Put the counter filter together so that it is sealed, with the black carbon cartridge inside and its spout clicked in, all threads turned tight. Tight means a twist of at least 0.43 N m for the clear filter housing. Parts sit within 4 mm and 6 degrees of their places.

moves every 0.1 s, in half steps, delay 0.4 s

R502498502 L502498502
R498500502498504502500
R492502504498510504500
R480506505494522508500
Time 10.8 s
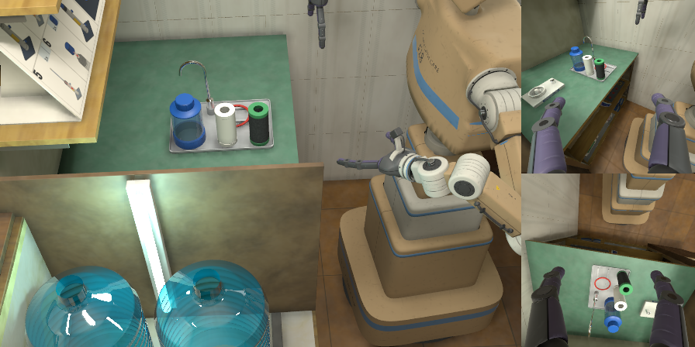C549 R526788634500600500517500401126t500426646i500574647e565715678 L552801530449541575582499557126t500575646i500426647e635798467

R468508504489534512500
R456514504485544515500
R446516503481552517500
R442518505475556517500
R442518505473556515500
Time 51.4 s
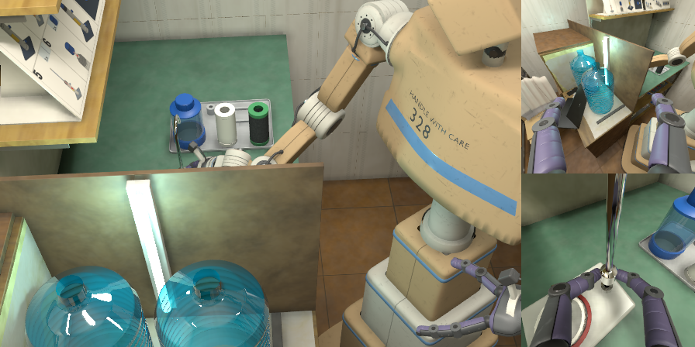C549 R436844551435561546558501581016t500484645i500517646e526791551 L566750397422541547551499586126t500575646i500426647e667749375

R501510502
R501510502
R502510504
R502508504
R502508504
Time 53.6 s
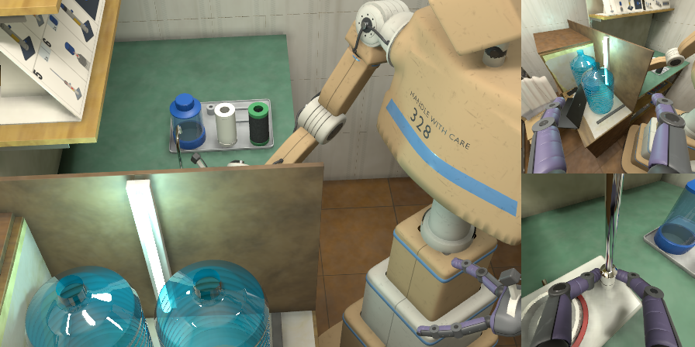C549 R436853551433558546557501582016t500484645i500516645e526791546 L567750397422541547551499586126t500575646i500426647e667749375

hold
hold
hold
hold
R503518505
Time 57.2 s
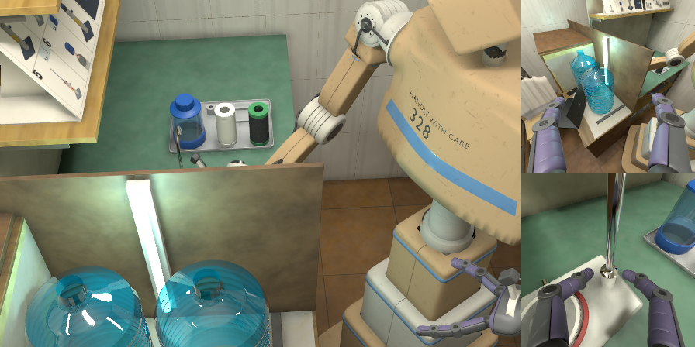C549 R436853551434559546557501582044t500469645i500530646e526791546 L566750397422541547551499586126t500575646i500426647e667749375

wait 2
Rt500499500i500501500
R504494500t500487500i500513500
R509490496t500484500i500516500
R518484491i500513500
R524476486
R530470484501500502500
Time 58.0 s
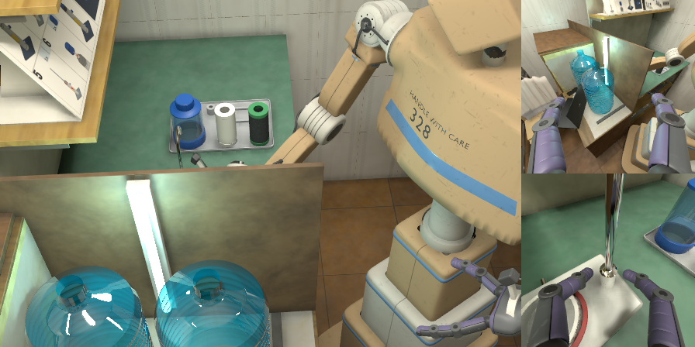C549 R436854551434559546557500582046t500468646i500531646e526791546 L566750397422541547551499586126t500575646i500426647e667749375

R534468484501498502500
R535468495500494500500
R531466514499488498500
R530466539499480498500
R529464561499474498500e539494625
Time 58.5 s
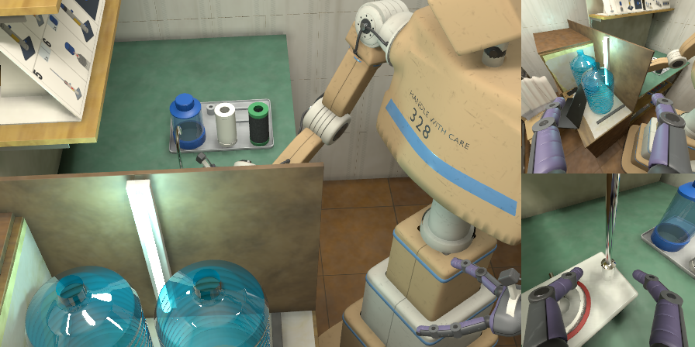C549 R441848547433559546557501582075t500454646i500546646e531793548 L567750397422541547551499586126t500575646i500426647e667749375

R532458582501470497500e546476653
R535454592501470497500e555456658
R540454594500476500500e560440646
R546456593498484501500
R553462588501492502500
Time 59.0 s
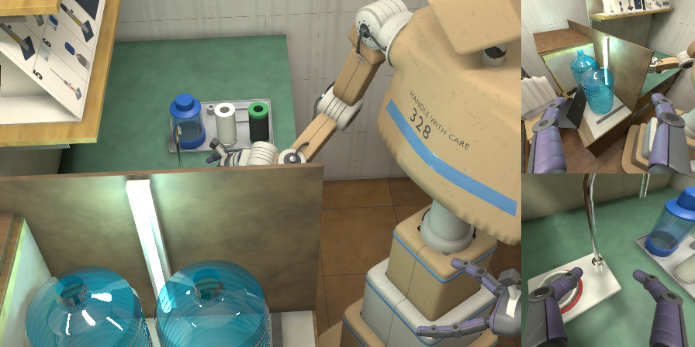C549 R450840554428560534543501590076t500453646i500546646e542793574 L567750397422541547551499586126t500575646i500426647e667749375

R559466587501500502500
R568476583502508504500e561444553
R574484578502516504500
R577492570503524505500
R582500565503530505500
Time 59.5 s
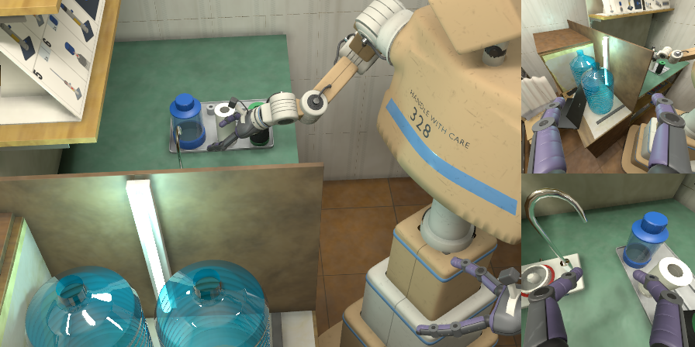C549 R462829578424561523528500596076t500453646i500546646e558776604 L567750398422541547551499586126t500575646i500426647e667749374

R578506554503530505500
R568510541504526505500e552518464
R549510528504520503500
R533508518504516503500
R519506511501510502500
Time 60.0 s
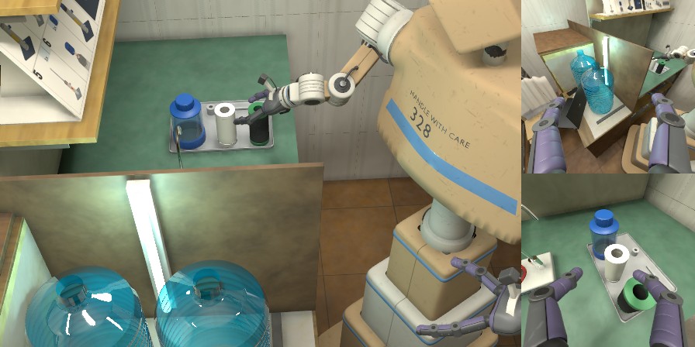C549 R482826596427558536545501589076t500453646i500546646e576772604 L567750398422541547551499586126t500575646i500426647e667749374

hold
R504500503
hold
R501500502
hold
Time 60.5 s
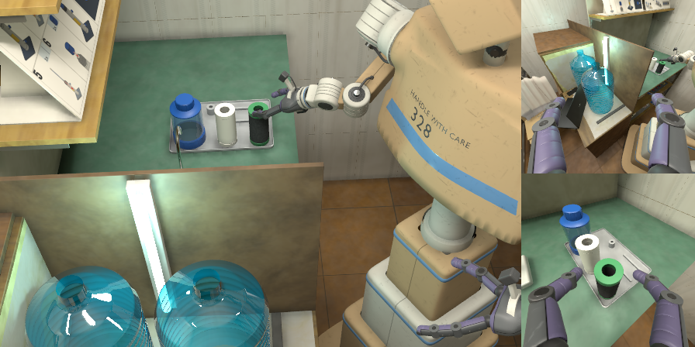C549 R492828602431555547557501582076t500453646i500546646e582774599 L567750397422541547551499586126t500575646i500426647e667749374

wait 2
R497506504500502500500
R494514505
R490526507500504500500
R485536509
R485544509499502498500
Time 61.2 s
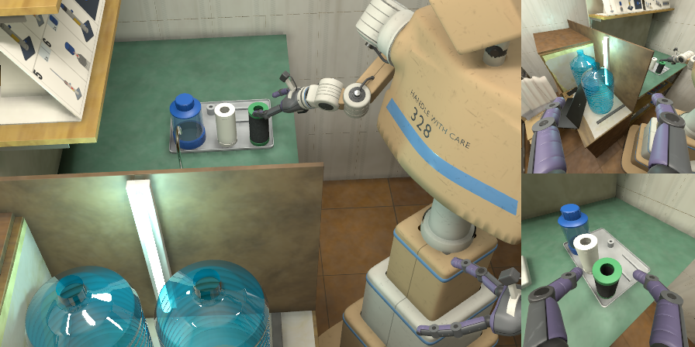C549 R492829602432555547557500582076t500453646i500546646e582774599 L567750397422541547551499586126t500575646i500426647e667749374

R485542511
R487534510
R491526509
R496516506
R497508504
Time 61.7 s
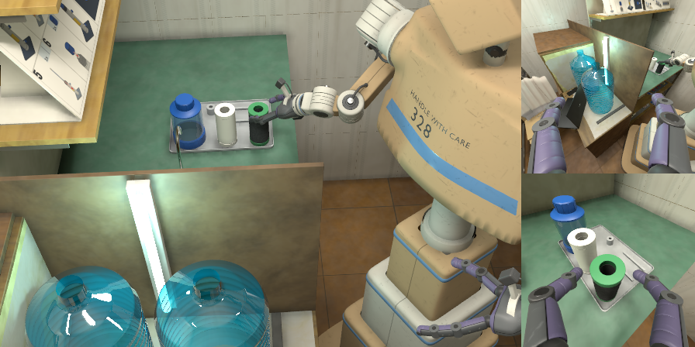C549 R488838604433556549559500581076t500453646i500546646e578778597 L567750397422541547551499586126t500575646i500426647e667749374

hold
hold
hold
Rt500512500i500488500
hold
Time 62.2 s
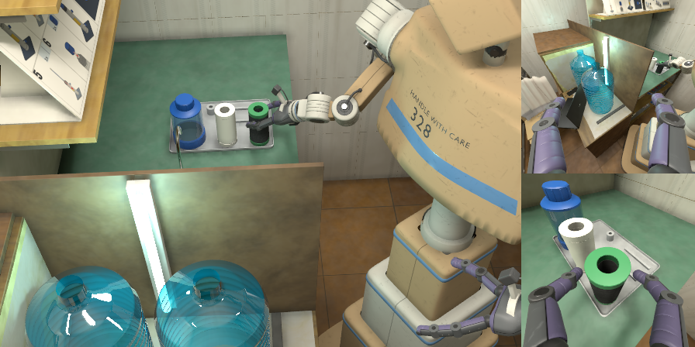C549 R486843605433556549559500581076t500453646i500546646e576779596 L567750397422541547551499586126t500575646i500426647e667749374

Rt500512500i500488500
Rt500502500i500497500
Rt500508498i500488498
Rt500517496i500475494
Rt500522494i500468490
